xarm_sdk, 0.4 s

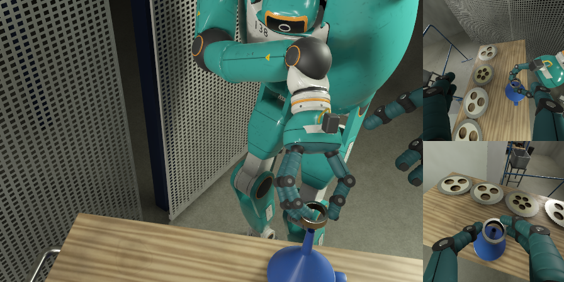R 463 282 943, 60 52 -61, 73 -66 15, 32, tips 0 -26 145, 12 19 145, -12 27 147. L 451 349 1111, 63 -43 -64, -74 -57 -35, 126, tips 0 75 145, 12 -74 147, -12 -74 147. Camera 903 449 1474, -57 -48 -66, -64 77 0
right.set_servo_cartesian([463.0, 281.8, 943.5, 166.0, -50.8, 58.7])
right.set_gripper_position(218)
right.move_thumb(0.0, -26.4, 145.3)
right.move_index(11.5, 18.9, 144.8)
right.move_middle(-11.5, 27.0, 146.9)
left.set_servo_cartesian([450.7, 349.5, 1110.6, -151.7, -42.9, -72.4])
left.set_gripper_position(850)
left.move_thumb(0.0, 75.2, 145.4)
left.move_index(11.5, -74.1, 146.5)
left.move_middle(-11.5, -74.1, 146.5)

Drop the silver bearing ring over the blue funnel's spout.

right.set_servo_cartesian([472.7, 285.8, 909.8, 166.0, -50.8, 58.8])
right.set_gripper_position(119)
right.move_thumb(0.0, -19.1, 143.5)
right.move_index(11.5, 18.9, 144.7)
right.move_middle(-11.5, 18.7, 144.7)
left.set_servo_cartesian([450.8, 349.5, 1110.6, -151.7, -42.9, -72.4])
